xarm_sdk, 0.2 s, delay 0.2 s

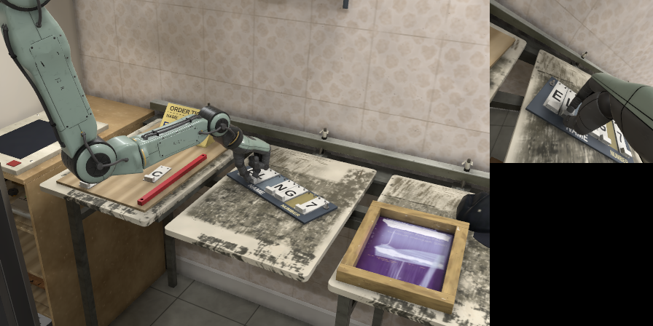R 550 288 33, 9 4 -99, 88 47 10, 0, tips 20 42 148, 22 69 150, 8 54 77, -14 51 68. Base. Camera 294 -1087 800, 15 87 -46, 99 -16 1
arm.set_servo_cartesian([549.7, 287.8, 33.1, 174.0, 0.3, 118.0])
arm.set_gripper_position(0)
arm.move_thumb(19.5, 42.3, 148.1)
arm.move_index(21.5, 68.9, 150.2)
arm.move_middle(8.4, 53.8, 77.3)
arm.move_ring(-14.2, 50.9, 68.2)
base.move(0.0, 0.0, 0.0)

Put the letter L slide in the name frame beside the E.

arm.set_servo_cartesian([549.6, 287.9, 31.7, 174.0, 0.3, 118.0])
arm.set_gripper_position(32)
arm.move_thumb(19.4, 38.6, 148.2)
arm.move_index(21.1, 72.7, 150.3)
arm.move_middle(8.3, 53.8, 77.1)
arm.move_ring(-14.2, 51.0, 68.1)
base.move(-0.3, 0.0, 0.0)
